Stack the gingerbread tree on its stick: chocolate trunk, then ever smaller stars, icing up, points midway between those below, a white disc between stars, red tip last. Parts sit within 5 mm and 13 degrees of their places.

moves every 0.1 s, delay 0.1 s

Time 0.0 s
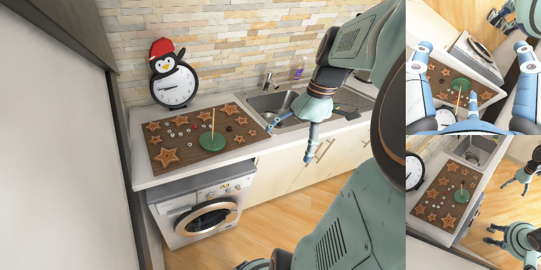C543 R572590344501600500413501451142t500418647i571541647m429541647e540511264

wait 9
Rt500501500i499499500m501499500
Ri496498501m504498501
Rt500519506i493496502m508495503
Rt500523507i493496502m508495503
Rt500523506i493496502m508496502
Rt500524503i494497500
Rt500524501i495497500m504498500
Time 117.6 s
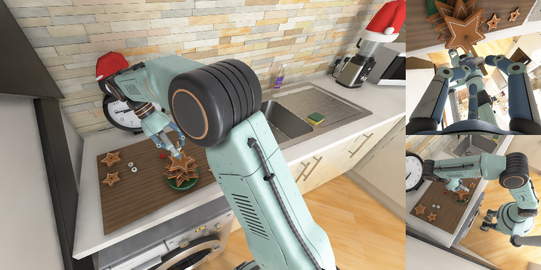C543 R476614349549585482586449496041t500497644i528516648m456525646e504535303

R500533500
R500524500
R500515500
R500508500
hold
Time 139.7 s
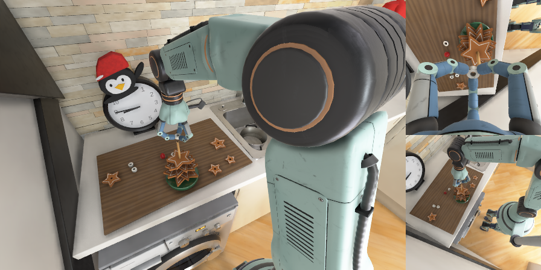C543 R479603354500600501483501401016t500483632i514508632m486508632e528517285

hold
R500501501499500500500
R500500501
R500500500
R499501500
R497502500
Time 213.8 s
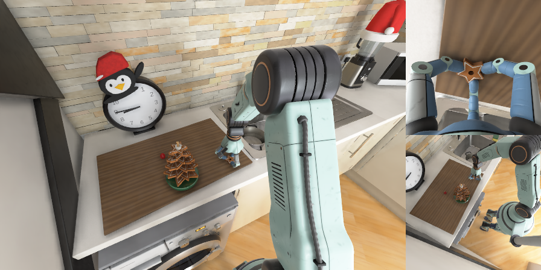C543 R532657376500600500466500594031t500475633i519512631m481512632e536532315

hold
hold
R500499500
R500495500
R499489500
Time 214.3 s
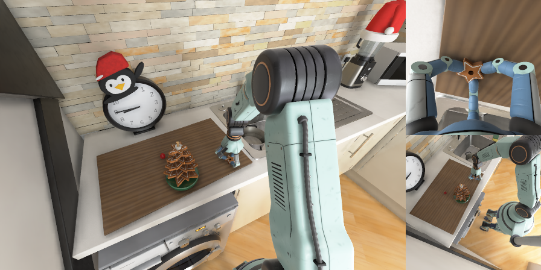C543 R532657376500600500466500594031t500474633i519512632m481512632e536532315

R496479498500502500500
R491470496500506500500i499496499m501495499
R482465493500511500500
R474464490500516500500
R471464488499518500500
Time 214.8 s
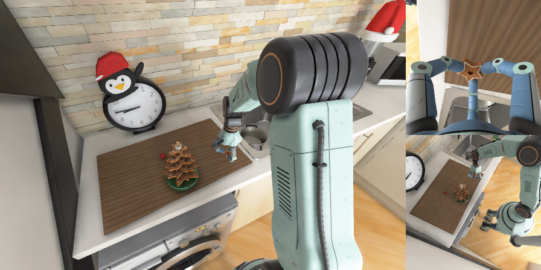C543 R525641373500600501482499598031t500474633i519512632m481511632e535525304

R471465488499518500500
R471465488500518500500
R472465488500518500500t500505497i500496499
R471465488499518500500
R471465489499518501500
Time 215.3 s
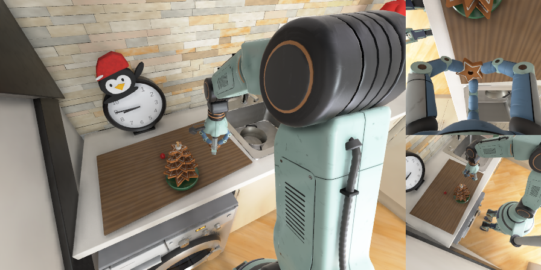C543 R509621366501600500516500599031t500473633i519511632m481511632e533519292

R472465489500518501500
R471464488500519500500
R471465488499518500500
R471466489499518500500
R470471488499518500500
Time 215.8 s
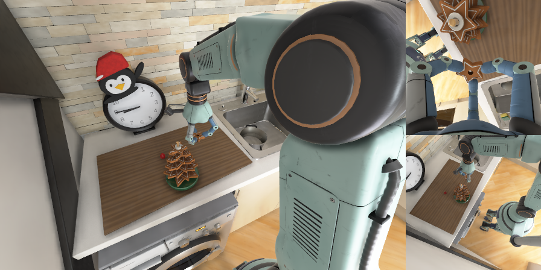C543 R493602360500600500548500588031t500473633i519511632m481511632e532516285

R468478487500518500500
R470489488500515500500
R475496490500512500500
R486499495500507501500
hold
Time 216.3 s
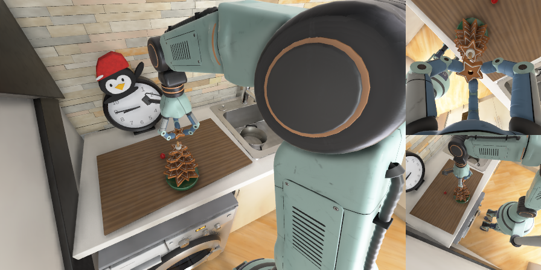C543 R480596354501600500568499573031t500473633i519511632m481511632e529517284

R500500500
hold
R500502500
R500508500499499500500
R500515500
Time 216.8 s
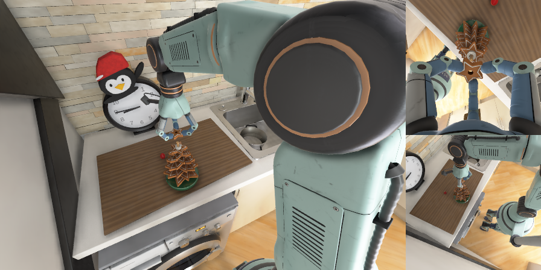C543 R479597354500600500568500573031t500473633i519511632m481511632e529517284

R500518501500499500500
R500517500
R500512500
R500508500
R500506500
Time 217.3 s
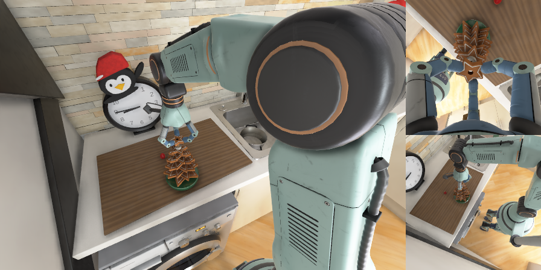C543 R479604354500600500568500574031t500473633i519511632m481511632e528517286

R500505500
R500506500
R500508500
R500509500
R500509500
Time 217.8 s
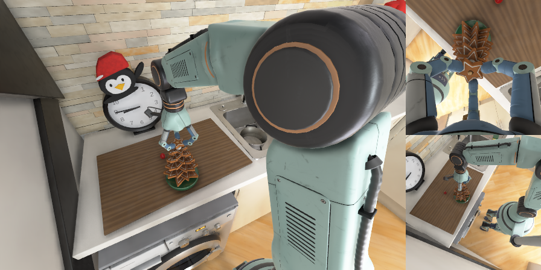C543 R479609354500600500568500574031t500473633i519511632m481511632e527518287

hold
hold
R500501500
hold
hold
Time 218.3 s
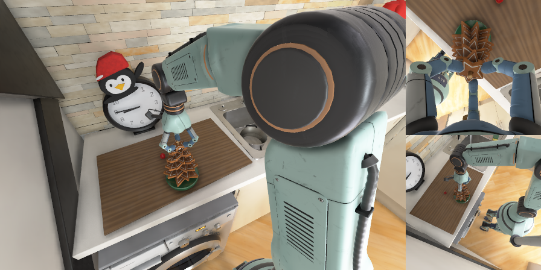C543 R479610354500600500568500574031t500473632i519511632m481511632e527518287

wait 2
Rm501497499
Rt500502499i500499500m500499500
Rt500499500i501500500m499500500
Rt500497500i503501500m497501500
Rt500495500i505503500m495502500
Rt500493501i508505500m491505500
Rt500497500m493504500
Rm496503500
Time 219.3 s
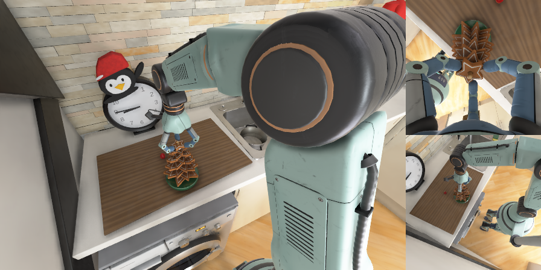C543 R479610354500600500568500574046t500467633i526515632m474515632e527518287

Ri502501501
hold
hold
R500494500
R500486500
R500481500
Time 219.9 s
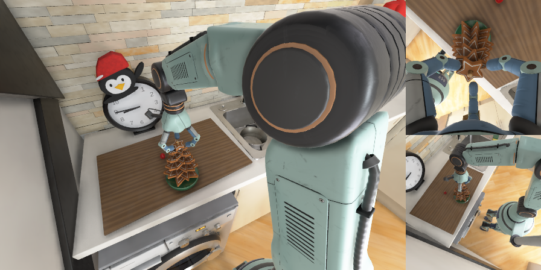C543 R479608354500600500568500574048t500468632i528516633m473516632e527518287

R500482500
R500488500
R500495500
hold
hold
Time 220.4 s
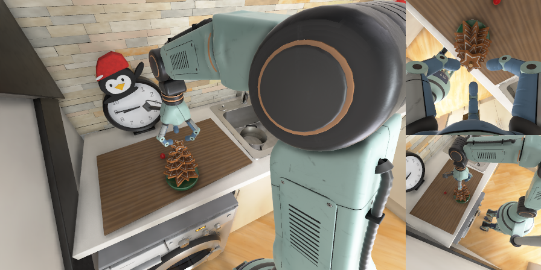C543 R479602354500600500568500574048t500468632i528516633m473516632e528517285

R492497507500499500500t500503500i497498499m503498500
R484494515500498500500t500505500i495497499m504498500
R475498524500497500500i496497500
R469506529500497500500i496498500m504498500
R470521528500497500500t500502500i499500500m500499500
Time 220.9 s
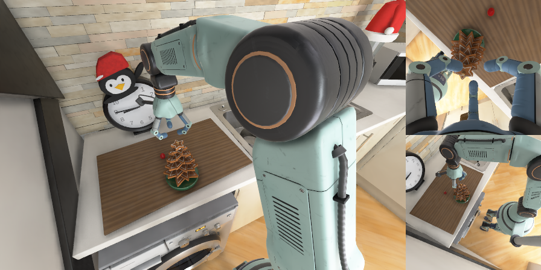C543 R471601362500600500565500576039t500472632i524514632m476514632e523520291

R475534523501497500500t500505499i496498498m504498498
R481543518501497500500t500502500i498499500m501499500
R485546514t500502499i496497498m505498498
R487549513500498501500t500498500i501500501m499501501
R487548513500497501500t500502499i497498499m503498499
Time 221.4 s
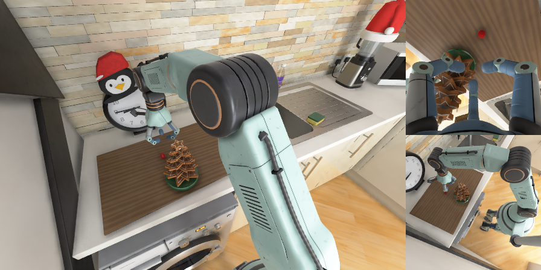C543 R458624373500600499561500579031t500475632i520512631m480512631e510535308

R487547513501497500500t500500501i501501502m498501502
R487544511501498500500t500500501i501501501
R490536509501498501500
R493527507
R496514504
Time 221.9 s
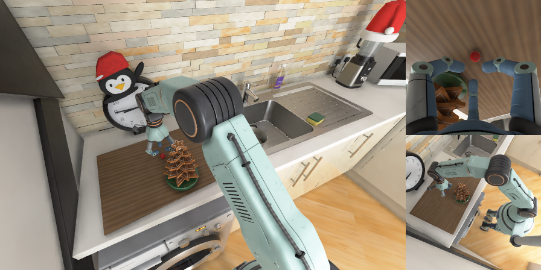C543 R453645379500600500558500582034t500475633i521512633m478513633e503547316

R499504501500500500500
R500499500
hold
R500502500
R500508500
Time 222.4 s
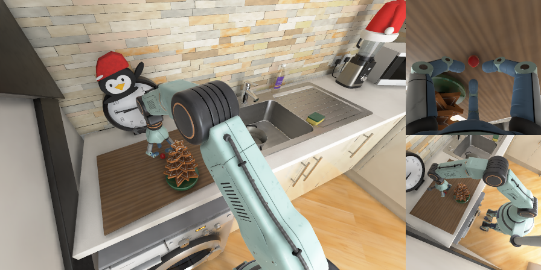C543 R452647379500600500558500582034t500475633i522513633m478513633e502548317

R501516500
R501520500
R500519500
R500515500
R500511500
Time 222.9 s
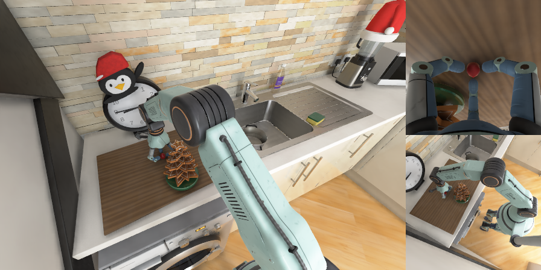C543 R452656379500600500558500582034t500475633i522513633m478513633e501552319

R500506500
hold
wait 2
Rt500505500i496497500m505497500
hold
Rt500505500i496498500
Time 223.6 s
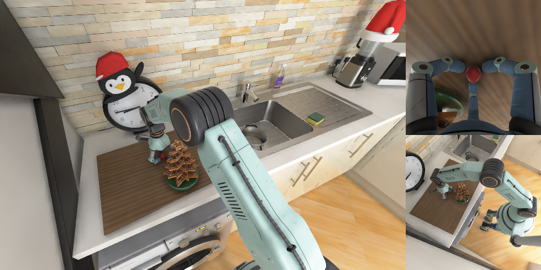C543 R452657379500600500558500582030t500477633i520512633m480512633e500552319

Rt500503500i495498500m505497500
Rt500503500i496498500m505497500
Rt500503500i496497500
Rt500499500i499499500m501499499
Rt500501498i496498497m504498497
